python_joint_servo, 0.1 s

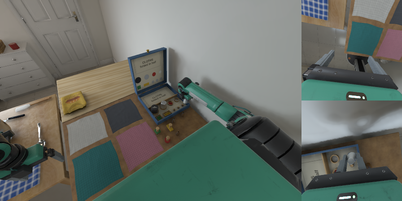R joints 10 50 -12 86 -147 90 -85, 504 -607 871, 0 -31 -95, -100 1 0, 29. L joints 35 49 -37 132 68 -114 62, 419 254 1075, 0 0 -100, 1 -100 0, 110. Torso joints 789. Base. Head -31 49. Camera 121 -42 1577, 56 -34 -75, -52 -85 0
right.servo_j([0.169, 0.879, -0.209, 1.501, -2.565, 1.562, -1.476])
right.gripper.move(0.029)
left.servo_j([0.612, 0.861, -0.651, 2.307, 1.179, -1.996, 1.084])
left.gripper.move(0.110)
torso.move(0.789)
base.move(0.000, 0.000, 0.000)
head.move(-0.548, 0.848)

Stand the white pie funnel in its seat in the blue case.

right.servo_j([0.313, 0.857, -0.322, 1.394, -2.561, 1.546, -1.481])
right.gripper.move(0.026)
left.servo_j([0.610, 0.862, -0.651, 2.307, 1.178, -1.994, 1.083])
torso.move(0.790)
